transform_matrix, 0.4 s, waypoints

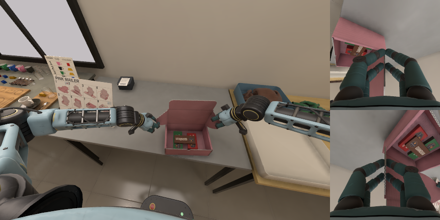R 527 -182 995, 38 24 -89, -68 73 -9, 0, tips 18 -6 129, 19 7 130, -19 6 130, -19 -6 130. L 471 136 956, 47 -34 -81, 71 69 12, 0, tips 19 8 130, 19 -6 130, -19 -9 131, -19 7 131. Base. Camera 131 14 1481, 65 12 -75, 19 -98 0
right matrix: -0.626 -0.681 0.379 0.527 -0.643 0.726 0.244 -0.182 -0.441 -0.091 -0.893 0.995; gripper: 0.000; thumb: 0.018 -0.006 0.129; index: 0.019 0.007 0.130; middle: -0.019 0.006 0.130; ring: -0.019 -0.006 0.130
left matrix: -0.520 0.713 0.470 0.471 0.637 0.691 -0.343 0.136 -0.569 0.121 -0.813 0.956; gripper: 0.000; thumb: 0.019 0.008 0.130; index: 0.019 -0.006 0.130; middle: -0.019 -0.009 0.131; ring: -0.019 0.007 0.131
base: 0.000 0.000 0.000

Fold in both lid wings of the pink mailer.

right matrix: -0.753 -0.488 0.440 0.526 -0.464 0.869 0.169 -0.157 -0.465 -0.077 -0.882 0.994; thumb: 0.018 0.021 0.112; index: 0.019 -0.030 0.099; middle: -0.019 -0.032 0.098; ring: -0.019 0.032 0.098
left matrix: -0.610 0.568 0.553 0.491 0.501 0.817 -0.286 0.142 -0.614 0.103 -0.783 0.951; thumb: 0.019 0.006 0.130; index: 0.019 -0.003 0.129; middle: -0.019 -0.004 0.129; ring: -0.019 0.001 0.129
base: -0.001 0.000 0.000
